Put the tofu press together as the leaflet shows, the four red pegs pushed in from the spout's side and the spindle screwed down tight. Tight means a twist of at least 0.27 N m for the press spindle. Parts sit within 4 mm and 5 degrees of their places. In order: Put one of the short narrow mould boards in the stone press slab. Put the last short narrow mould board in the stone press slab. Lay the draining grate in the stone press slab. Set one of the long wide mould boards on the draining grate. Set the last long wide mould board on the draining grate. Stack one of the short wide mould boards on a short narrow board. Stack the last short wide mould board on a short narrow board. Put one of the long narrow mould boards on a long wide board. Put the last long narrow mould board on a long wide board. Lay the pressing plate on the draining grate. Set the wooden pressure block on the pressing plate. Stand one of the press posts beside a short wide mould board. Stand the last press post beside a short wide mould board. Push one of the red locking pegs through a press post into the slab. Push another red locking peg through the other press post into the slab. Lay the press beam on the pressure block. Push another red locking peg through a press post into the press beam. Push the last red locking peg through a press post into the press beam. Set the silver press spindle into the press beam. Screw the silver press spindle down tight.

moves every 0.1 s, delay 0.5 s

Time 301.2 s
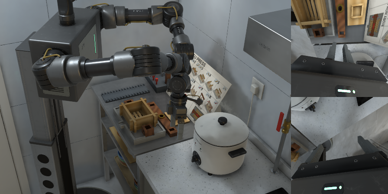C534 R535757566496597477516477404110e503660542 L539778648488599506599512511022e535681696

hold
L501505506500499500540
L502511513500498499540
L505520523500496498540
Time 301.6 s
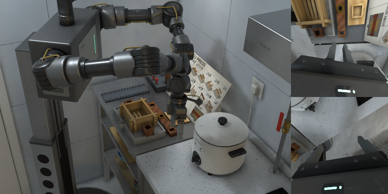C534 R534757566496597477516478404110e503660542 L539777648488599506599512511022e535681696

L507528531499493497540
L508537540499490496534
L509543545498488494500
L510546546498487494500
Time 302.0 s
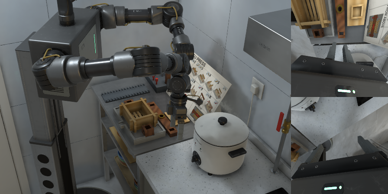C534 R535757566496597477516478404110e503660542 L540779650488599506599511512022e535681697

L509546543498487494500
L508543534498489495500
L506538527499492496500
L504529516499496498500
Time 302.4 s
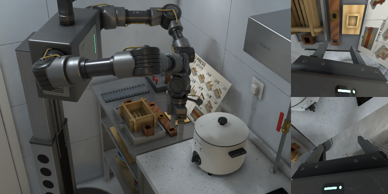C534 R535757566496597477516478404110e503660542 L543791663492600504597507523076e533688708

L502520507
L500511502500499499500
hold
hold
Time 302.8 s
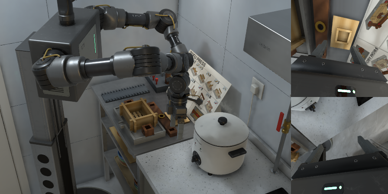C534 R535757566496597477516477404110e503660542 L546810680498600501592501539076e528701722

hold
hold
L500508499
L499515499499500500500
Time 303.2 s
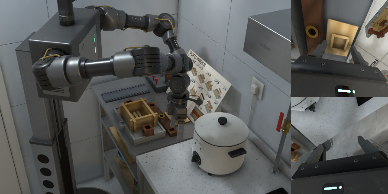C534 R535757566496597477516478404110e503660542 L547817683500600500591500541076e526706723

L499519500
L500516500
L500510500
L500504500
hold
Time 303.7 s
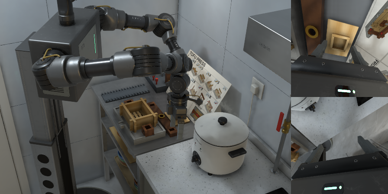C534 R535757566496597477516477404110e503660542 L547818683500600500591500541076e526707723

hold
hold
L499501500500501500470
hold
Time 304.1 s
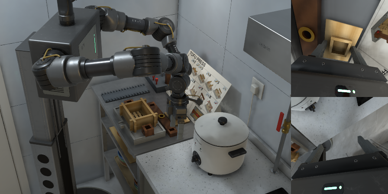C534 R535757566496597477516478404110e503660542 L547825683500600500591500541075e525712721

L499501500500500500500
hold
hold
hold
hold
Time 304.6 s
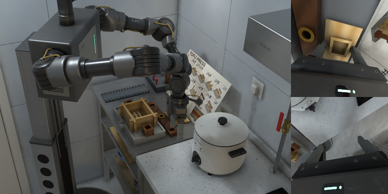C534 R534757566496597477516478404110e503660542 L547825683500600500591500541070e525712721

hold
L500494500
L499484500e503487504
L498471499
L494461498
L484454495
L473452493
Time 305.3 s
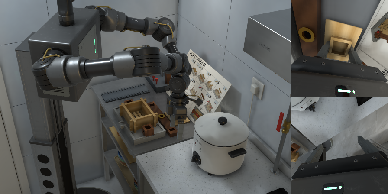C534 R534757566496597477516478404110e503660542 L546825683500600500591500541057e525712721

L460457489
L451467487
L444478485e504490493
L441486484e506499485
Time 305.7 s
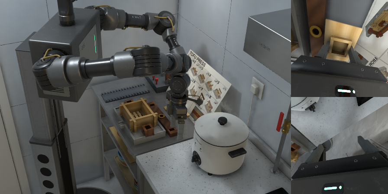C534 R535757566496597477516478404110e503660542 L545812682501600499591500541057e526704725

L440492484e508506477
L441497484
L450501487
L459505489
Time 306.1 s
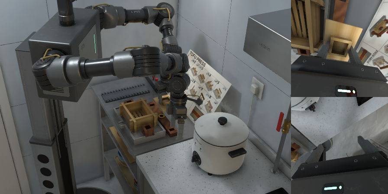C534 R534757566496597477516478404110e503660542 L528796678501600499591499541057e525695730

L473509493
L485511496
L494507498
L498503500
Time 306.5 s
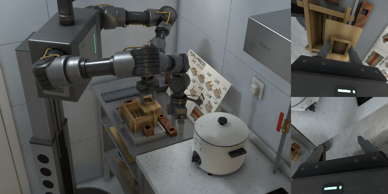C534 R535757566496597477516478404110e503660542 L503793671501600500591500541057e529696721

hold
hold
hold
hold
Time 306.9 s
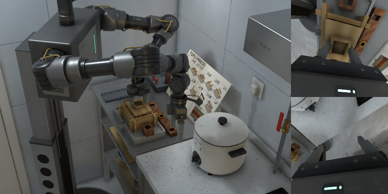C534 R535757566496597477516478404110e503660542 L493797668500600500591500541057e530704711

L500501500
L500503500501501500500
L499504500
L499505500
L500505500
L500505501
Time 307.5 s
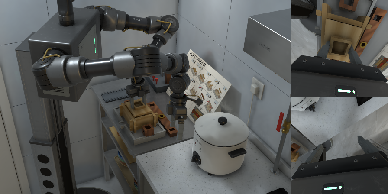C534 R535757566496597477516478404110e503660542 L493797669500600500591500541057e530704711

L500505500
L500506500
L500506500
L499505500
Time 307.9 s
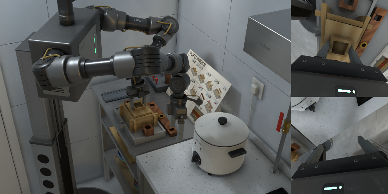C534 R535757566496597477516478404110e503660542 L493799668500600501591500540057e530706711

L499505500
L500505500
L500505500
L500505500
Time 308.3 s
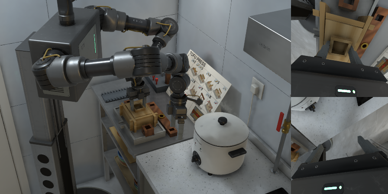C534 R535757566496597477516478404110e503660542 L493801669500600501591500540057e529708711

L500506500
L500506500
L500505500
L500505500
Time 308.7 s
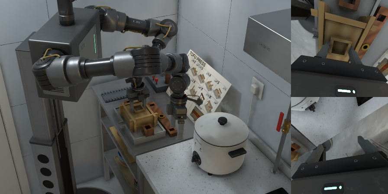C534 R535757566496597477516478404110e503660542 L493804669500600501591500540057e529710712

L499505500
L499505500
L500505500
L500506500
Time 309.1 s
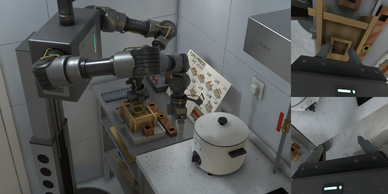C534 R535757566496597477516478404110e503660542 L493806669500600501591500540057e528712713

L500505500
L500505500e500501500
L500505500
L500506500
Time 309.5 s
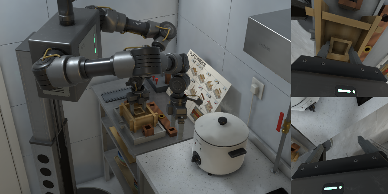C534 R535757566496597477516478404110e503660542 L493808669500600501591500540057e527714713

L499506500
L499505500
L500505500
L500504500
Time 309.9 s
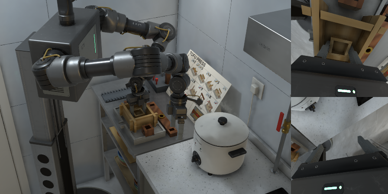C534 R535757566496597477516478404110e503660542 L493811669500600501591500541057e527715713

hold
L500500500
hold
hold
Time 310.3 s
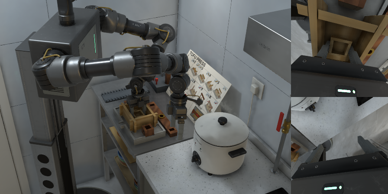C534 R535757566496597477516478404110e503660542 L493813669500600501591500540057e526717714

hold
hold
hold
L500500500500500500510
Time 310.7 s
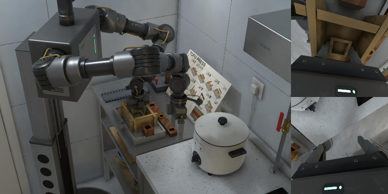C534 R534757566496597477516478404110e503660542 L493814669500600500591500541057e525717714

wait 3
L500497500
L500490500
L500481500
L500473500
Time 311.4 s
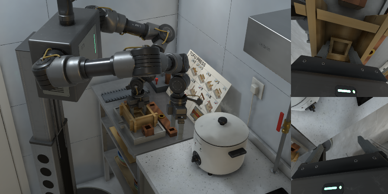C534 R535757566496597477516478404110e503660542 L493814669500600500591500540059e525717714

L500470501500499500500
L500474504500496501500
L501480509500492501500
L503483517499485502500
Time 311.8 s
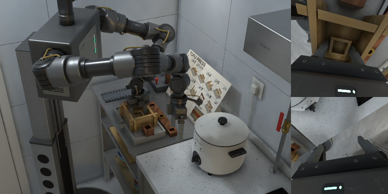C534 R535757566496597477516478404110e503660542 L493813669500600500591500540067e526716714

L505482523497478503500
L508479531496471505500
L510476536495467506493e468469571
L512475538495464508500
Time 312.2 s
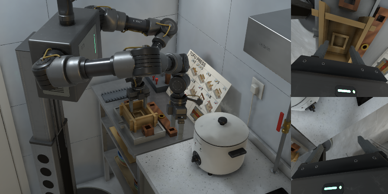C534 R535757566496597477516478404110e503660542 L493801669500600500590500543067e529708714

L513476538496464509500
L516476540497464510500
L519476541497464511500
L520477542498465511500
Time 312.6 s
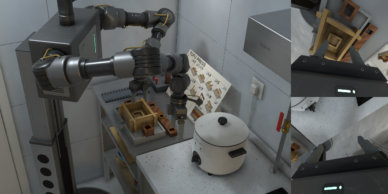C534 R535757566496597477516478404110e503660542 L496794678496600496574506567067e524700731

L523478544499465512500
L525479545500465513500
L528481545502465513500
L530483546504465512500
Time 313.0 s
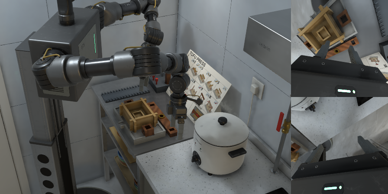C534 R535757566496597477516478404110e503660542 L501783695489598486530517594060e505688759

L532485545505465512500
L533488546507465511500
L533491545509465511500e513494492
L532495544510466509500e516492491
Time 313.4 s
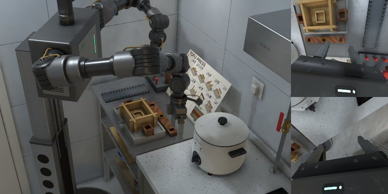C534 R534757566496597477516478404110e503660542 L510774713482595476477520595060e487684772

L532498543512466508500e520492488
L530503541513465506500e519492487
L527507539514465505500
L523512536515466503500
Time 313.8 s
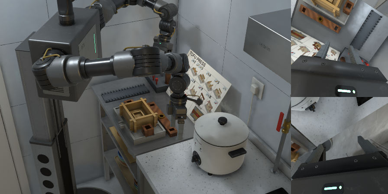C534 R534757566496597477516478404110e503660542 L523767732479593471431507572060e484682774

L520517533515466502500
L518521530514465500500
L516526528513465499500
L514532525512464498500
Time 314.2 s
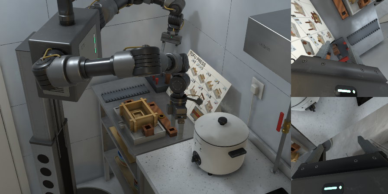C534 R535757566496597477516477404110e503659542 L536766750482595474405490528060e491679770

L513540521511464497500
L513550518510465497500
L513556514508470497500
L511554509505479497500
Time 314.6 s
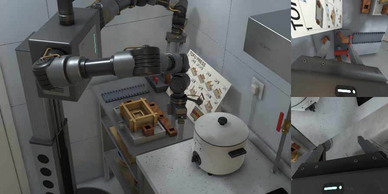C534 R535757566496597477516478404110e503660542 L544772764489598485404485477060e496682767

L509546504503488498500
L506534501502494499500
L504522499
L502510499501499499500
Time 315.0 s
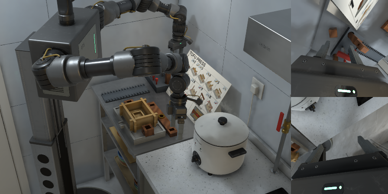C534 R534757566496597477516477404110e503660542 L550788773496600495428494430060e499690764

L501503499
hold
hold
hold
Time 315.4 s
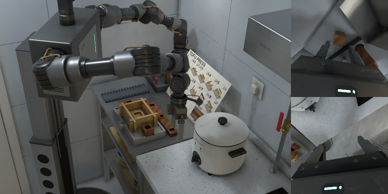C534 R535757566496597477516477404110e503660542 L554807776499600499446499416060e505703756

L499507500500501500500
L499514500500502500500
L499521500500502500500
L500522500
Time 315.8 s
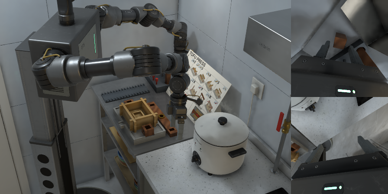C534 R534757566496597477516478404110e503660542 L554809776500600500447500415060e506706754

L500520500
L500515499
L500509499
L500503500
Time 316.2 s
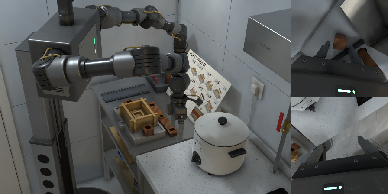C534 R534757566496597477516478404110e503660542 L554813776500600500445500416060e506708753

hold
hold
L500500500500500500468
hold
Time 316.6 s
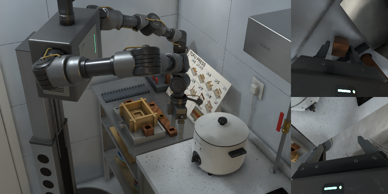C534 R535757566496597477516478404110e503660542 L554821776500600500445500417060e508716747

hold
hold
hold
hold
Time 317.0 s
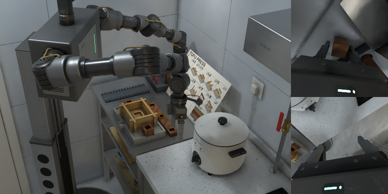C534 R535757566496597477516478404110e503660542 L554821776500600500445500417060e509717746

L500492501
L500483502
L499470507
L499460508499501500500
L498449504498501501500
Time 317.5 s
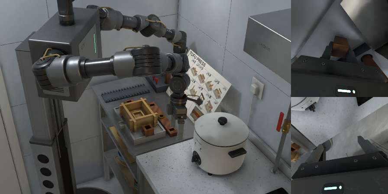C534 R535757566496597477516478404110e503660542 L554821776500600500445500417039e509717746

L498442495497502501500e488455525
L497440482497502502500
L496442471496502502500
L496445462496502502500
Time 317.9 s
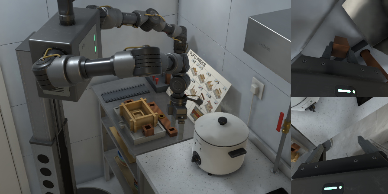C534 R535757566496597477516478404110e503660542 L554813778500600500445500417039e507711751

L496449457495502503500
L496454452495502503500e496476503
L496458448494501503500e500474499
L495462444494501503500e503474496
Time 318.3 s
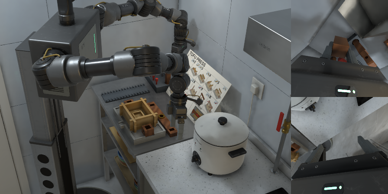C534 R535757566496597477516477404110e503660542 L553789774499600497443497418039e502694761

L494465441494502503500e505478495
L492470439494502502500e506481493
L491474436494502502500e508481491
L489482436494503502500e510488490
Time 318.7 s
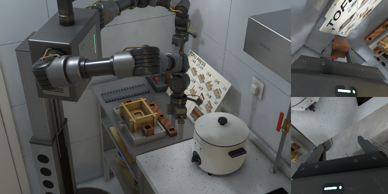C534 R534757566496597477516477404110e503660542 L552769756496600491440490420039e497683766

L487489435494504502500e512493489
L484500435494504502500e514500488
L480510438495505501500e515503487
L475521443497507499500e516510487
